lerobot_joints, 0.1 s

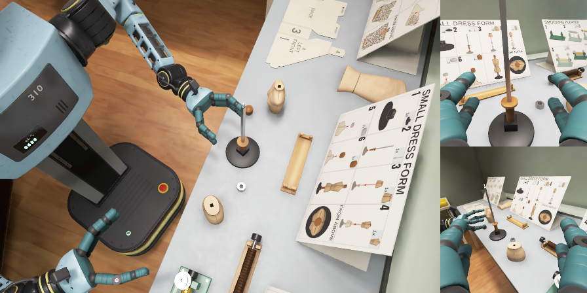R joints -3 28 4 132 -88 61 -127, 424 -92 267, 38 92 -12, 91 -40 -13, 112, tips 19 -66 131, 19 66 131, -19 66 131, -19 -66 131. L joints -58 39 11 134 -114 -18 -127, 398 292 138, 99 -17 -2, -17 -98 -5, 94, tips 19 55 131, 19 -55 131, -19 -55 131, -19 55 131. Torso joints 655. Base. Camera 660 -32 961, -27 29 -92, 82 57 -6
{"right_j1.pos": -3.3, "right_j2.pos": 27.9, "right_j3.pos": 3.5, "right_j4.pos": 131.7, "right_j5.pos": -88.0, "right_j6.pos": 61.4, "right_j7.pos": -127.1, "right_grip.pos": 100, "right_thumb_x.pos": 18.6, "right_thumb_y.pos": -65.8, "right_thumb_z.pos": 131.2, "right_index_x.pos": 18.6, "right_index_y.pos": 65.7, "right_index_z.pos": 131.2, "right_middle_x.pos": -18.6, "right_middle_y.pos": 65.7, "right_middle_z.pos": 131.2, "right_ring_x.pos": -18.6, "right_ring_y.pos": -65.7, "right_ring_z.pos": 131.2, "left_j1.pos": -58.1, "left_j2.pos": 39.4, "left_j3.pos": 10.8, "left_j4.pos": 133.7, "left_j5.pos": -113.5, "left_j6.pos": -18.1, "left_j7.pos": -127.2, "left_grip.pos": 84, "left_thumb_x.pos": 18.8, "left_thumb_y.pos": 54.9, "left_thumb_z.pos": 131.0, "left_index_x.pos": 18.6, "left_index_y.pos": -55.3, "left_index_z.pos": 131.3, "left_middle_x.pos": -18.6, "left_middle_y.pos": -54.9, "left_middle_z.pos": 130.8, "left_ring_x.pos": -18.6, "left_ring_y.pos": 55.1, "left_ring_z.pos": 131.0, "t1.pos": 655.4, "forward.pos": 0.0, "left.pos": 0.0, "turn_left.pos": 0.0}

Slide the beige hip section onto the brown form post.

{"right_j1.pos": -3.3, "right_j2.pos": 28.0, "right_j3.pos": 3.5, "right_j4.pos": 131.7, "right_j5.pos": -88.1, "right_j6.pos": 61.4, "right_j7.pos": -127.0, "right_grip.pos": 100, "right_thumb_x.pos": 18.6, "right_thumb_y.pos": -65.8, "right_thumb_z.pos": 131.2, "right_index_x.pos": 18.6, "right_index_y.pos": 65.7, "right_index_z.pos": 131.2, "right_middle_x.pos": -18.6, "right_middle_y.pos": 65.7, "right_middle_z.pos": 131.2, "right_ring_x.pos": -18.6, "right_ring_y.pos": -65.7, "right_ring_z.pos": 131.2, "left_j1.pos": -56.3, "left_j2.pos": 30.1, "left_j3.pos": 5.6, "left_j4.pos": 136.9, "left_j5.pos": -111.9, "left_j6.pos": -8.8, "left_j7.pos": -136.1, "left_grip.pos": 85, "left_thumb_x.pos": 18.8, "left_thumb_y.pos": 55.1, "left_thumb_z.pos": 131.1, "left_index_x.pos": 18.6, "left_index_y.pos": -56.4, "left_index_z.pos": 131.2, "left_middle_x.pos": -18.6, "left_middle_y.pos": -55.6, "left_middle_z.pos": 130.8, "left_ring_x.pos": -18.6, "left_ring_y.pos": 55.5, "left_ring_z.pos": 131.3, "t1.pos": 655.3, "forward.pos": 0.0, "left.pos": 0.0, "turn_left.pos": 0.0}
